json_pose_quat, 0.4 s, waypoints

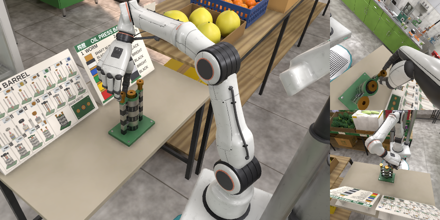R 549 -116 237, 0 0 -100, -5 100 0, 12, tips 21 42 177, 22 89 179, 9 62 105, -14 57 93, -31 55 84. Base. Camera 73 635 959, 27 -69 -67, -91 -41 6
{"arm": {"position": [0.549, -0.116, 0.237], "rotation": [0.001, 0.023, -1.000, 0.000], "gripper": 0.012, "thumb": [0.021, 0.042, 0.177], "index": [0.022, 0.089, 0.179], "middle": [0.009, 0.062, 0.105], "ring": [-0.014, 0.057, 0.093], "little": [-0.031, 0.055, 0.084]}, "base": [0.000, 0.000, 0.000]}

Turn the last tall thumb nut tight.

{"arm": {"position": [0.549, -0.116, 0.236], "rotation": [0.003, -0.038, -0.999, -0.001], "gripper": 0.000, "thumb": [0.024, 0.070, 0.168], "index": [0.026, 0.062, 0.169], "middle": [0.009, 0.062, 0.100], "ring": [-0.014, 0.057, 0.089], "little": [-0.029, 0.056, 0.080]}}
